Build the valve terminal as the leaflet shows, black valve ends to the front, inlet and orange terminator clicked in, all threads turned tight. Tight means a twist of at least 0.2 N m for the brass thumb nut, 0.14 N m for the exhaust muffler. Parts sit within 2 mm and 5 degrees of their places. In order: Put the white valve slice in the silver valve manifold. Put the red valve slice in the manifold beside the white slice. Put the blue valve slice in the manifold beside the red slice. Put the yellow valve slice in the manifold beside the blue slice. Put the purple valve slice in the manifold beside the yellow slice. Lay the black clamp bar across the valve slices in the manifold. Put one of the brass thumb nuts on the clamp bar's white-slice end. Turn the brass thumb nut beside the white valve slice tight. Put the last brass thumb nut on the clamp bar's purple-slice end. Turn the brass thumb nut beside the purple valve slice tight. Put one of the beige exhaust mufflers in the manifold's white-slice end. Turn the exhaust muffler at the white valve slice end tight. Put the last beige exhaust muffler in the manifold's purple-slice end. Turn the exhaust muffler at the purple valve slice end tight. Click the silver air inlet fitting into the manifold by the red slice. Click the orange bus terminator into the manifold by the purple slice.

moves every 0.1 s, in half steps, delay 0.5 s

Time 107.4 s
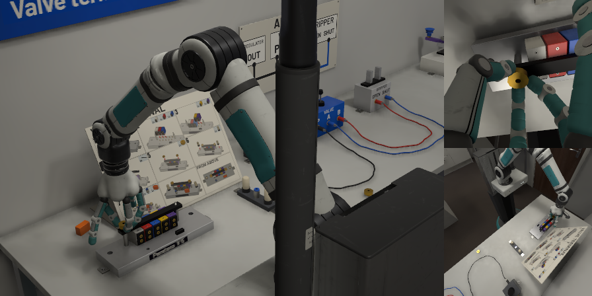C526 R430707571501600500588499452021t500482647i589471645m511515647r490515647l410471645e491584514

R504498501500400500500r498503499
R504498499500398500500i506498497l495498497
R502498499498398500500i513496492m500501500l486495492
R502498500498400500500i515496491l484495490
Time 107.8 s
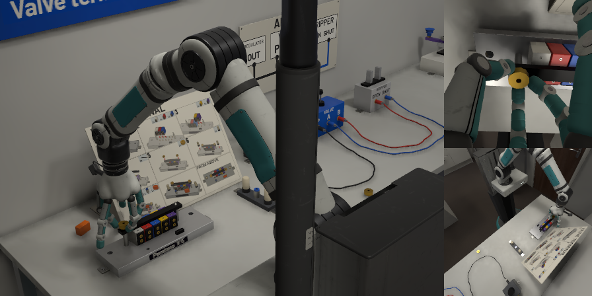C526 R430707571501600500600499493024t500480647i589471645m512517647r488516647l410471645e491584514

R502498500500400500500i514496490l485495490
R504498501500400502500i512496491l489497492
R502498499500400502500i509497493m500499500l493497494
R502498499500400500500i506498495l496499496
